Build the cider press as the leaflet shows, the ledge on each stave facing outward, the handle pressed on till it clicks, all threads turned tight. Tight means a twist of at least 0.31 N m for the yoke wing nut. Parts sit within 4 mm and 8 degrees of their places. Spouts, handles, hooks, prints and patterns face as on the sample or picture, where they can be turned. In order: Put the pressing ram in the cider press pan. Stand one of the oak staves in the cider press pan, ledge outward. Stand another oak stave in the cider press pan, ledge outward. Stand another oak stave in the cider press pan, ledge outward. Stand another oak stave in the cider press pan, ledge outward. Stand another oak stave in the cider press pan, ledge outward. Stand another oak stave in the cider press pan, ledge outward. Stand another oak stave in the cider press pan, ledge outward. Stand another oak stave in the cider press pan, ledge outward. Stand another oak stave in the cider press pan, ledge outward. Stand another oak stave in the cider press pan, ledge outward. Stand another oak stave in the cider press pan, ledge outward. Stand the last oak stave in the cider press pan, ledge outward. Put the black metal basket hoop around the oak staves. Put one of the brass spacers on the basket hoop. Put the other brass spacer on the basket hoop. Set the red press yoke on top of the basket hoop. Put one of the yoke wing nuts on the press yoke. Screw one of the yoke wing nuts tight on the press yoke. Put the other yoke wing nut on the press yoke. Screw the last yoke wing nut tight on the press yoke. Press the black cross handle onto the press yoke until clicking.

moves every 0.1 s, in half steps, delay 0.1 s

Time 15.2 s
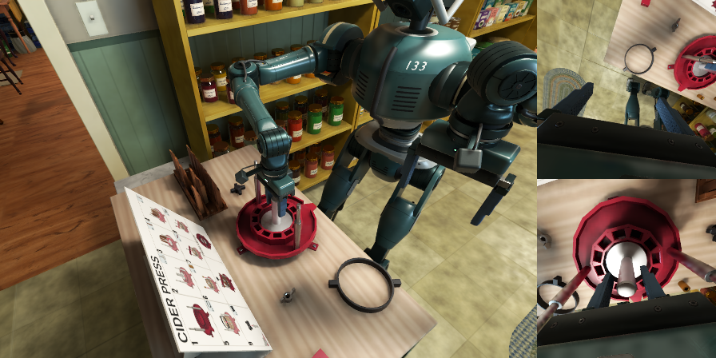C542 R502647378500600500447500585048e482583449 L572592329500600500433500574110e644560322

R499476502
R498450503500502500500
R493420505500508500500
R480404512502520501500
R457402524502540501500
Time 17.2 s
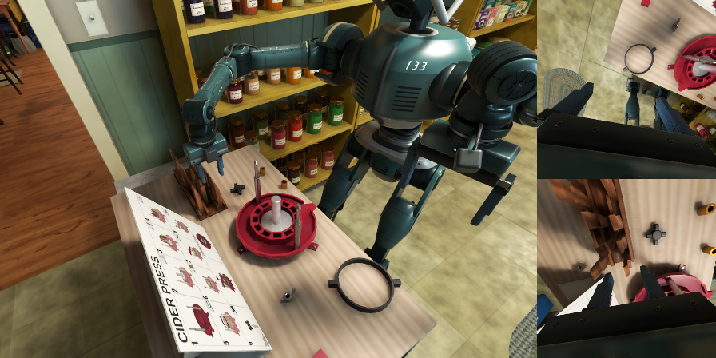C542 R455640405500600500585500553048e475579477 L572592329500600500433500574110e644560322

R500500500
hold
R500500500500500500478
hold
hold
hold
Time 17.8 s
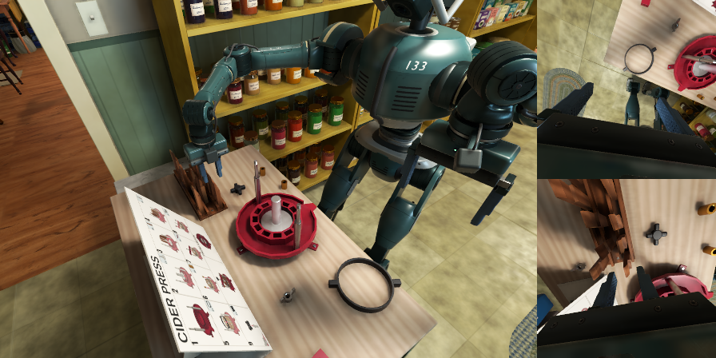C542 R455640405500600500585500553031e475579477 L572592329500600500433500574110e644560322

hold
hold
R500508500
R500524500
R501536498
R501538498
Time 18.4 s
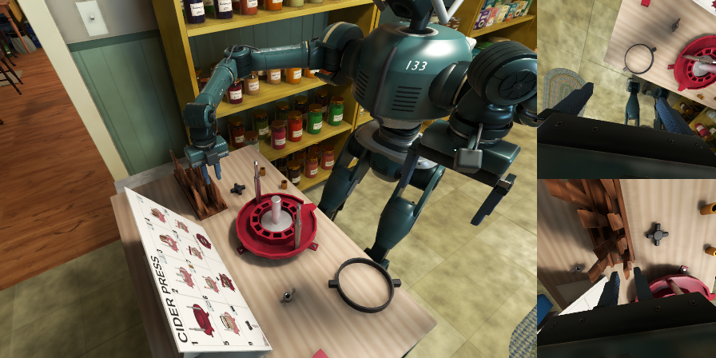C542 R455643405500600500585500553026e475580477 L572592329500600500433500574110e644560322

R499530497
R500516500
R500504500
hold
hold
R500500500500500500475
